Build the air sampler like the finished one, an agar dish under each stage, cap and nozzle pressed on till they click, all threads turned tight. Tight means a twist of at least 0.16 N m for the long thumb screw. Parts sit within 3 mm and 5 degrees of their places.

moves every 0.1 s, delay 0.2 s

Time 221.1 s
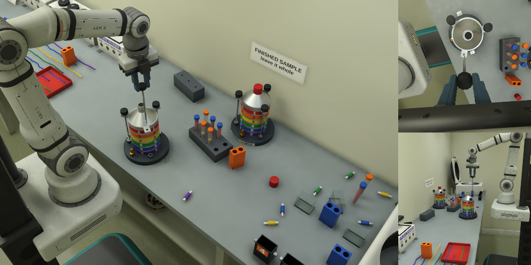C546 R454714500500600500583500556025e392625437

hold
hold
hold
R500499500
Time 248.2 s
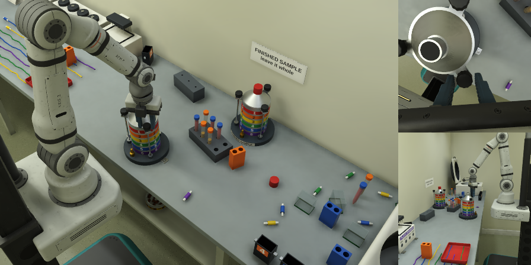C546 R453755500501600500600499505034e411626457

R500500500500441499500
R500500500500440499500
R500500500500440500500
R500500500500440500500
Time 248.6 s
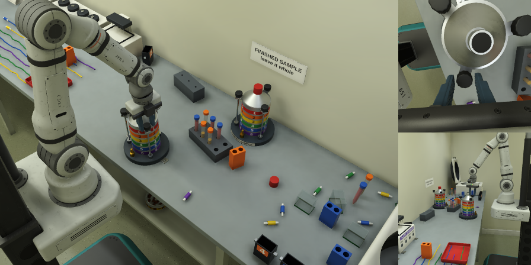C546 R453755500501600500563499578034e410626456

R500500500500441500500
R500500500500441499500
R500499500500444499484
R499499500500463500500
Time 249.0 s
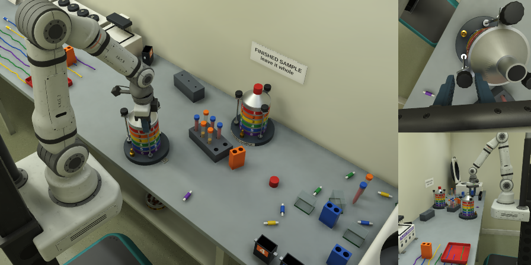C546 R453755500500600501485499599034e411626456

hold
R500500500500498500500
hold
hold
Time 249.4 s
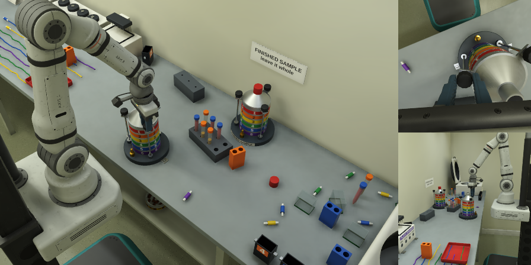C546 R453755500500600501445499583025e410626456

R500500500500504500500
R500500500500523500490
R500500500500545500500
R501500500500557500500
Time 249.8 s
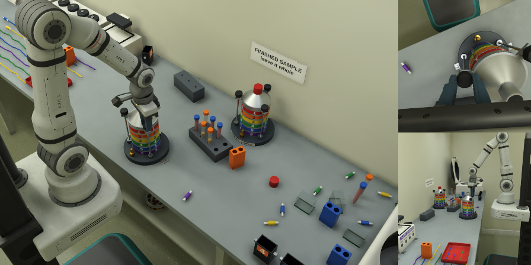C546 R453755500500600501449499586025e410626456

R501500500500559500500
R501500500500559500500
R501500500500560501500
R501501500500560501500
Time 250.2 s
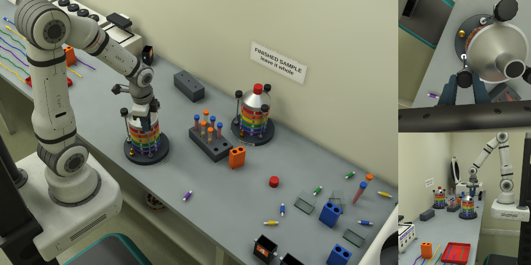C546 R453755500501600501534499594025e410626456

R501501500500560500500
R501501500500559500500
R501501500500559500500
R500501499500560501500
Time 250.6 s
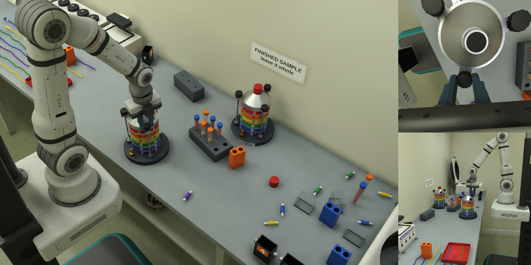C546 R453755500501600500593499538025e410626457

R500501499500560501500
R500501499500560501500
R500501499500559501500
R500501499500559501500
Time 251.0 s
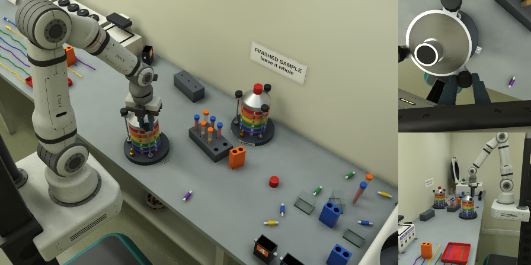C546 R453755500501600499594499466025e411626457

R500501499501559501500
R500501499501560501500
R500501500501560501500
R500501500500560501500
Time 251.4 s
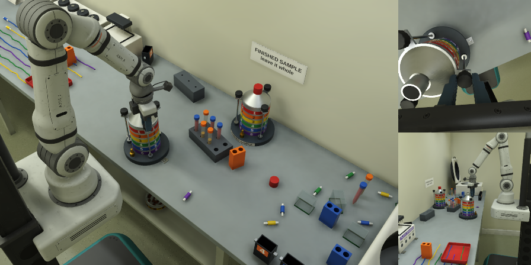C546 R453755500500600499528499404025e411626457

R500501500500560501500
R500501500501560500500
R500501500501559500500
R500501500500559500500
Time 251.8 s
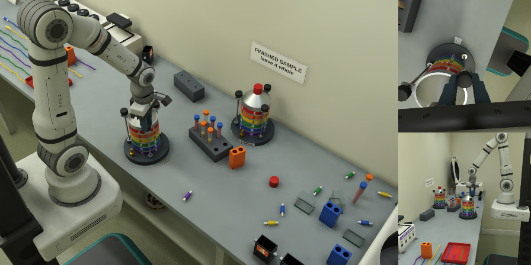C546 R453755500499600500447499415025e411626457

R500501500500560500500
R500501500500560500500
R500501500501559500500
R500501500501559500500
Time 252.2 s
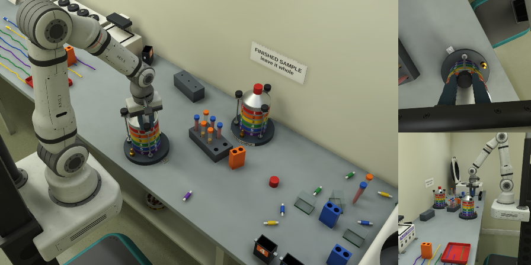C546 R453755500499600500401499483025e411626457

R500501500500556501500
R500501500500537501500
hold
hold
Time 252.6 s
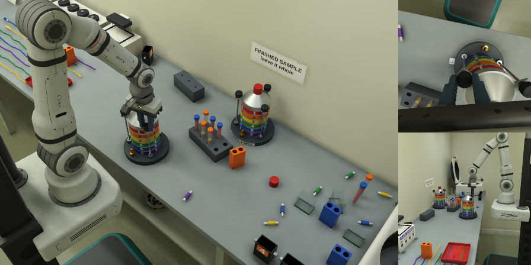C546 R453755500500600501415500552025e411626457

R500501500500500500500
hold
hold
R500501500500500500510
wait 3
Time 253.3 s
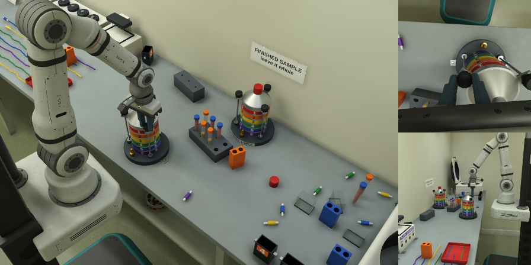C546 R453755500500600501416500554025e411626457

R500500500500495500500
R500499500500476500500
R500498500500455500500
R500498500500443500500
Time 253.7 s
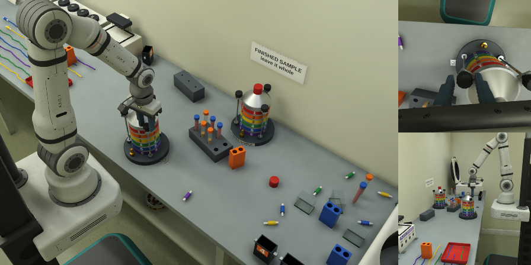C546 R453756500500600501413500550035e411626457

R500499500500441500500
R500500500500441500500
R500500500500441500500
R500500500500440499500
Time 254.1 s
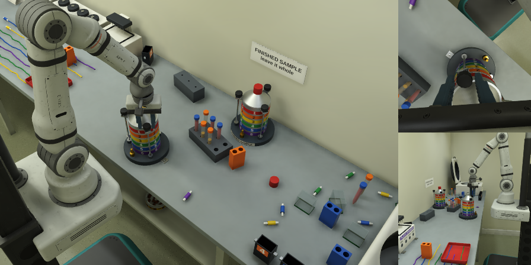C546 R453755500499600501403499474035e411626457

R500500500500440499500
R500500500500441500500
R500500500500441500500
R500500499500441500500
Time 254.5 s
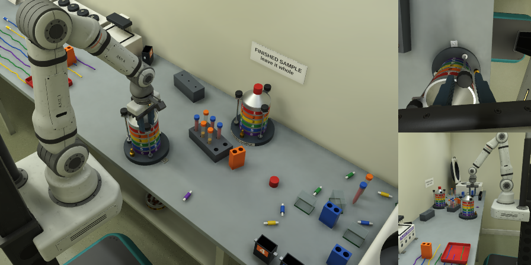C546 R453755500500600500455500411035e411626457

R500500499500440499500
R500500500499440499500
R500500500499440499500
R500499500500441500500
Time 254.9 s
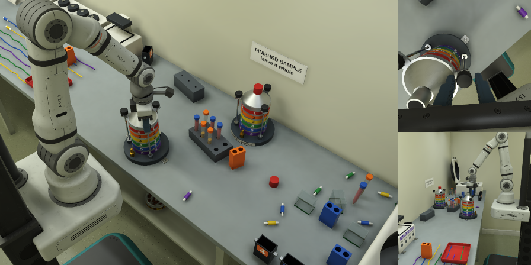C546 R453755500500600500536500407035e411626457

R501499500500441500500
R501500500500441500500
R500500500500441500500
R500500500500441499500
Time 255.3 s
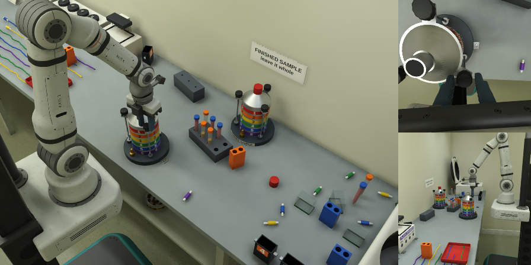C546 R453755500501600499593499464035e411626457

R500500500500440499500
R500500500500440499500
R500500500499441500500
R500500500499441500500
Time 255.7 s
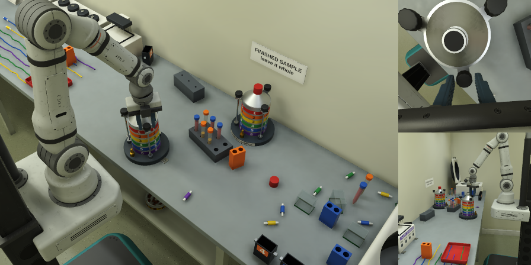C546 R453755500501600500589499546035e410626456

R500500500500440500500
R500500500500440499500
R500500500500441499500
R499500500500441500500
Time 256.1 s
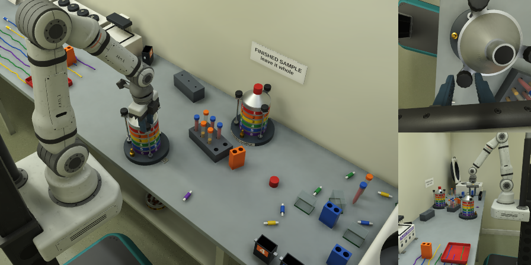C546 R453755500500600500525499597035e410626456

R500500500500444500484
R500500500500464500500
R500499500500485500500
hold
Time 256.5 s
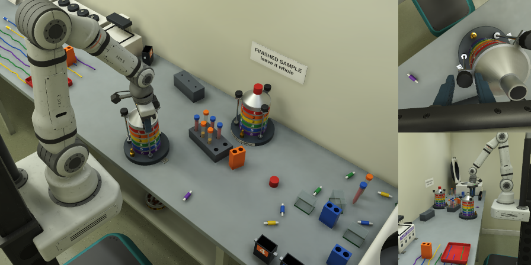C546 R453755500500600501449499586033e411626456

hold
hold
R500500500500504500500
R500500500500523500490
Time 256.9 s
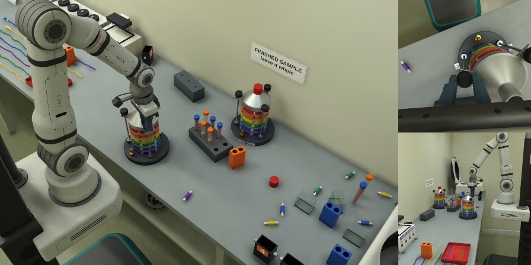C546 R453755500500600501444499583025e411626456

R500500500500545500500
R500500500500557500500
R500500500500559500500
R500500500501560500500
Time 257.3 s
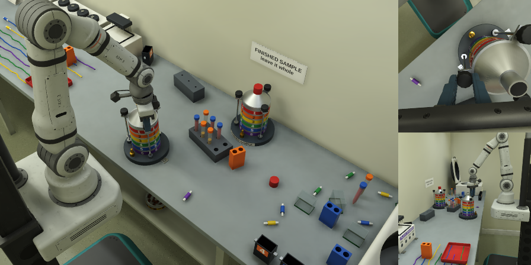C546 R453755500501600501493500600025e411626456

R500500500501560500500
R500500500501559501500
R500500500501559501500
R500500500500560500500
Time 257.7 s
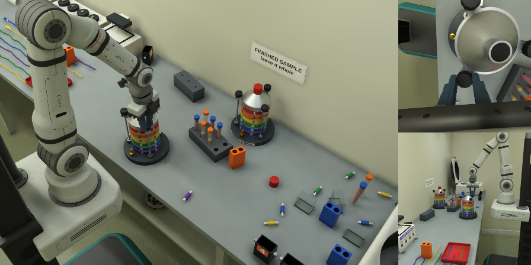C546 R453755500501600500569499572025e411626457

R500500500500560500500
R500500500500560500500
R500500500500559500500
R500500500501559500500
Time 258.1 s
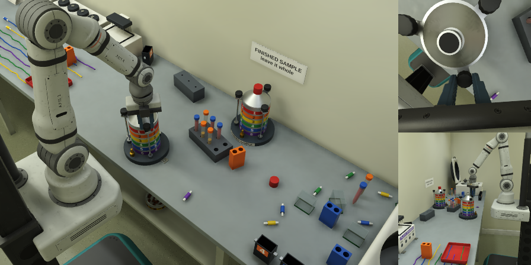C546 R453755500501600499600499497025e411626457

R500500500501560500500
R500500500501560501500
R500500500500559501500
R500500500500559501500
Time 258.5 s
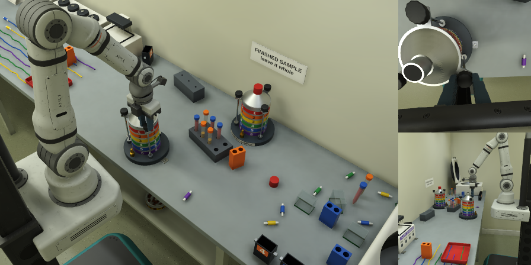C546 R453755500500600499564499423025e411626457

R500500500501560500500
R500500500501560500500
R500500500501559500500
R500500500501559501500
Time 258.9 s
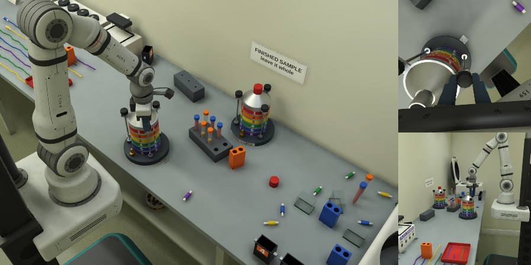C546 R453756500500600499486499401025e411626457

R500500500501560501500
R500500500501560500500
R500500500500559500500
R500500500500559500500
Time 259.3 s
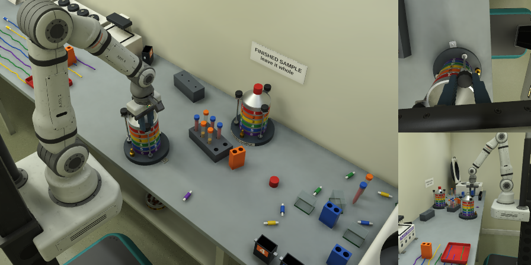C546 R453756500499600500417499444025e411626457

R500500500500560500500
R500500500500560500500
R500500500500555500500
R500500500501536500500
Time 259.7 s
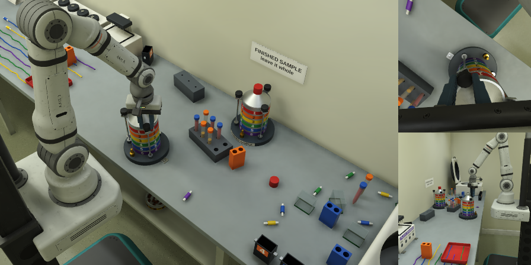C546 R453756500500600501403500524025e411626457

hold
R500500500500503500500
hold
hold
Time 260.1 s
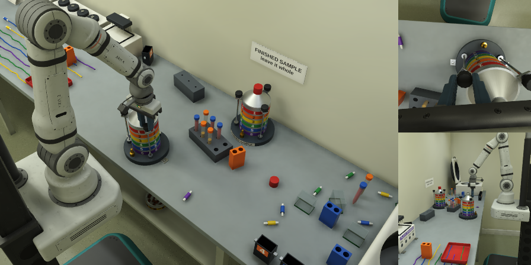C546 R453756500500600501416500554025e411626457

R500500500500500500510
R500500500500500500509
hold
hold
R500500500500496501500
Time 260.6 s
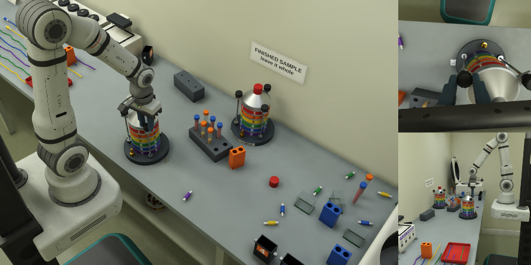C546 R453756500500600501416500554034e411626457

R500499500500476500500
R500498500500454500500
R500499500500442500500
R500500500500440500500
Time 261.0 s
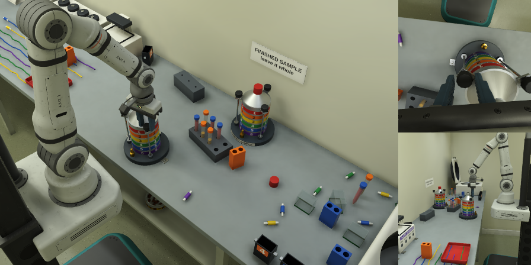C546 R453756500500600501410499543034e411626457

R500500500500440499500
R500499500500440499500
R500499499500440500500
R500500500500439500500
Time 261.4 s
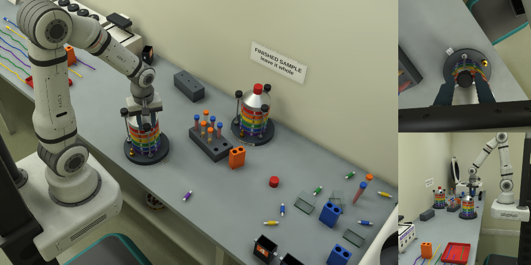C546 R453755500499600500412500453034e411626457

R500500500500439500500
R500500500500439499500
R500500500500440499500
R500500500499440500500
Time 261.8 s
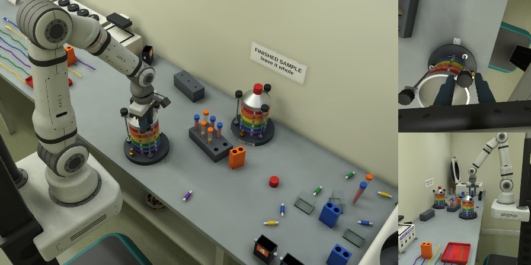C546 R453755500499600500478500403034e411626457

R500500500499440500500
R500500500500440500500
R500500499500440500500
R500499499500439499500
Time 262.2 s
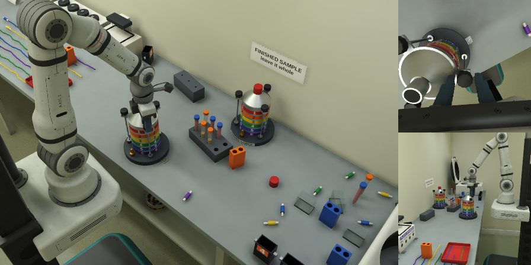C546 R453755500500600499558499419034e411626457

R500500500500439499500
R500500500500440500500
R501500500500440500500
R501500500500440499500
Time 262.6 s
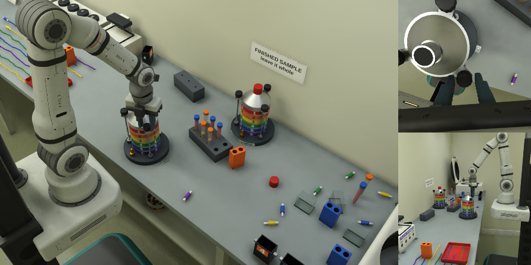C546 R453755500501600500600499491034e411626457

R500500500500439499500
R499500500500443500466
R500500500500463500500
hold
